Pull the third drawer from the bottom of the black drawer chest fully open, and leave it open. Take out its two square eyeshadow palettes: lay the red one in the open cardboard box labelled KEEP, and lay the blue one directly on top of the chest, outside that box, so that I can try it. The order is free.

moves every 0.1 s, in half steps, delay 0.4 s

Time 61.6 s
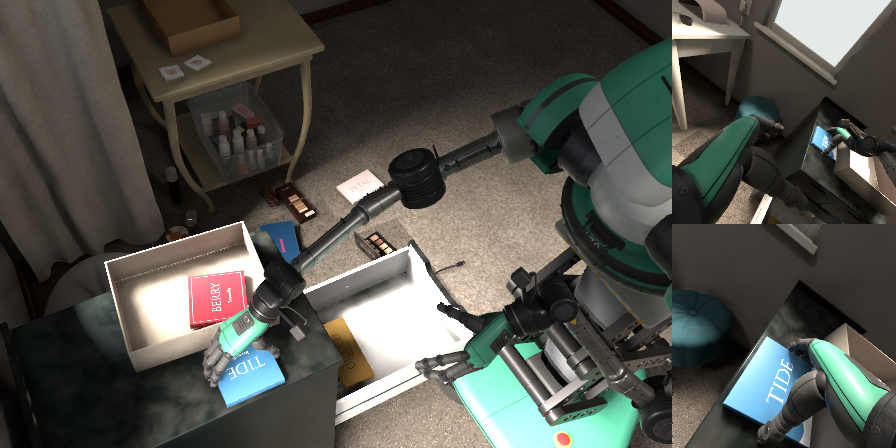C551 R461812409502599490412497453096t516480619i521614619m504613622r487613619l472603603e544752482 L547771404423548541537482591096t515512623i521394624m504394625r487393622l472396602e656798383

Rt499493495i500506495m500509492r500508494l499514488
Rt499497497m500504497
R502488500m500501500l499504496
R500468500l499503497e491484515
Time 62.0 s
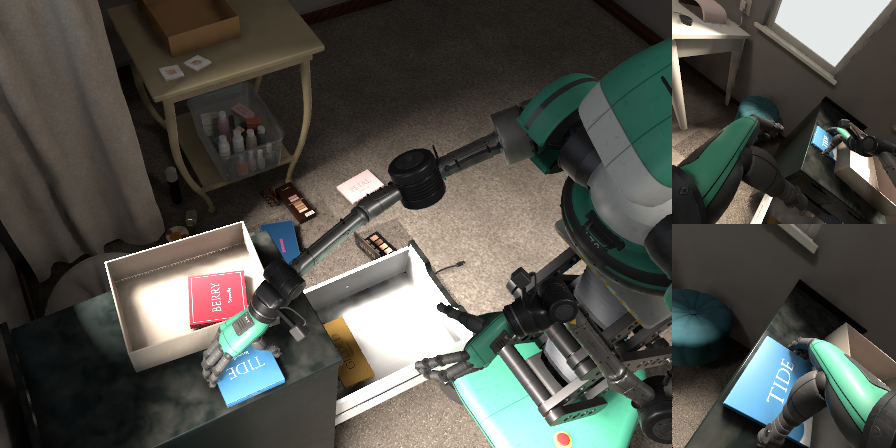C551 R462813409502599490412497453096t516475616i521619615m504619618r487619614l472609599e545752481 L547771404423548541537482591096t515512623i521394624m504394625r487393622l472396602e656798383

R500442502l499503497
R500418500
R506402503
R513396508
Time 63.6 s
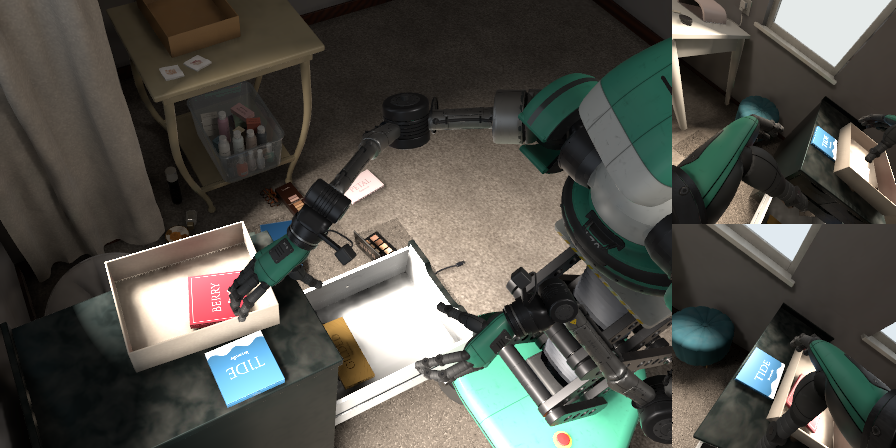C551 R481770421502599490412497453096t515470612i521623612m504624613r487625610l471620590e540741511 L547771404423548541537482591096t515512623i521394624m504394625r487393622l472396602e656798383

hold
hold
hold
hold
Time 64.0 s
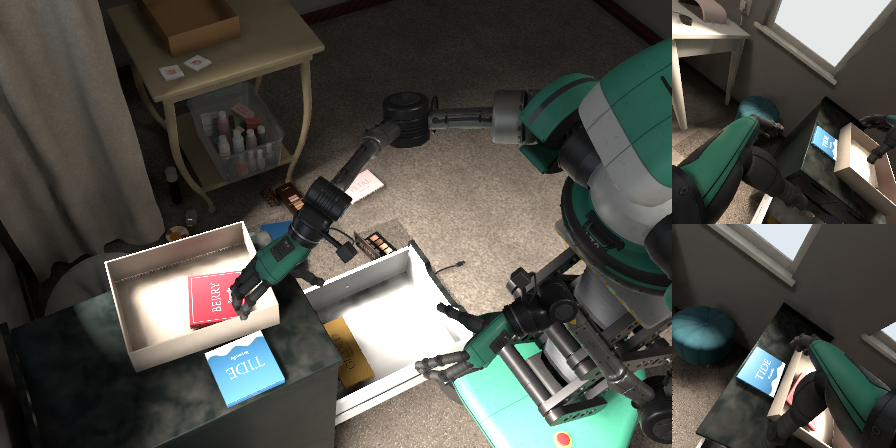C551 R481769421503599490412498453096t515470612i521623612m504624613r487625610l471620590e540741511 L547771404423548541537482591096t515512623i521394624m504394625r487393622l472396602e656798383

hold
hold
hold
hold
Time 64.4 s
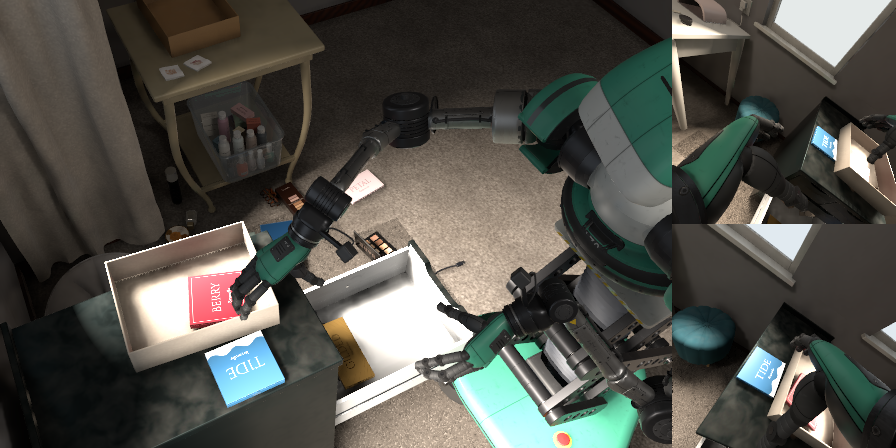C551 R481770421503599490412498453096t515470612i521623612m504624613r487625610l471620590e540741511 L547771404423548541537482591096t515512623i521394624m504394625r487393622l472396602e656798383

hold
hold
hold
hold
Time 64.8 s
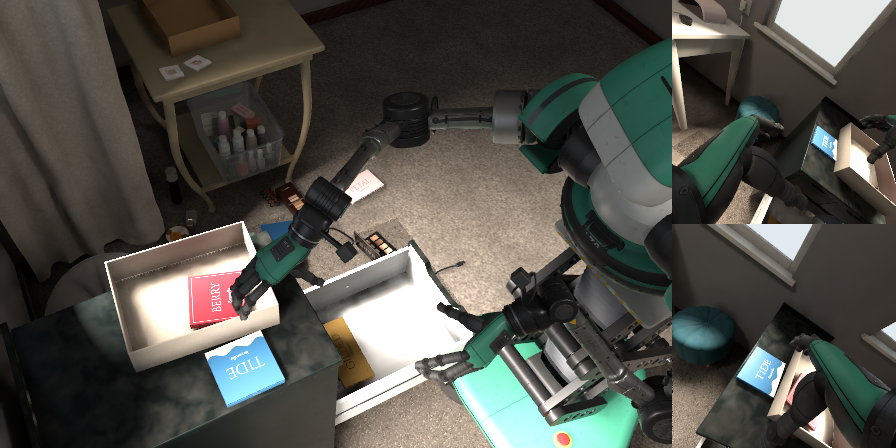C551 R481770421503599490412498453096t515470612i521623612m504624613r487625610l471620590e540741511 L547771404423548541537482591096t515512623i521394624m504394625r487393622l472396602e656798383

done
